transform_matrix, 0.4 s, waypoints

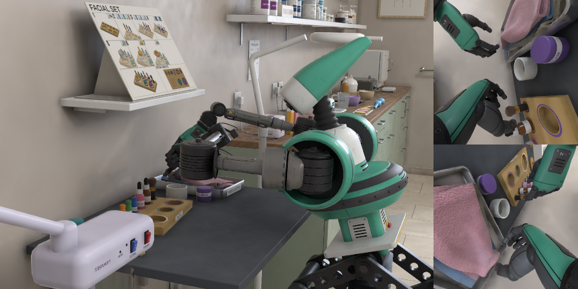R 683 -266 886, 57 -27 -78, 10 96 -26, 48, tips 15 16 124, 21 78 125, 4 78 125, -13 78 122, -28 80 109. L 631 -46 882, 54 50 -68, -67 74 1, 32, tips 15 -14 124, 15 -79 125, 7 -44 74, -10 -40 66, -22 -39 60. Base. Camera -240 1652 1343, 38 -91 -18, -92 -39 2
right matrix: -0.818 0.104 0.566 0.683 -0.065 0.960 -0.271 -0.266 -0.572 -0.259 -0.779 0.886; gripper: 0.048; thumb: 0.015 0.016 0.124; index: 0.021 0.078 0.125; middle: 0.004 0.078 0.125; ring: -0.013 0.078 0.122; little: -0.028 0.080 0.109
left matrix: -0.507 -0.670 0.542 0.631 -0.449 0.742 0.497 -0.046 -0.735 0.008 -0.678 0.882; gripper: 0.032; thumb: 0.015 -0.014 0.124; index: 0.015 -0.079 0.125; middle: 0.007 -0.044 0.074; ring: -0.010 -0.040 0.066; little: -0.022 -0.039 0.060
base: 0.000 0.000 0.000

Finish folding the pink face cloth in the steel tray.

right matrix: -0.760 0.054 0.648 0.714 -0.143 0.958 -0.247 -0.269 -0.634 -0.280 -0.721 0.872; middle: 0.004 0.079 0.125; little: -0.027 0.080 0.109
left matrix: -0.545 -0.717 0.434 0.600 -0.557 0.697 0.452 -0.050 -0.627 0.005 -0.779 0.892; index: 0.014 -0.079 0.125; little: -0.021 -0.039 0.059
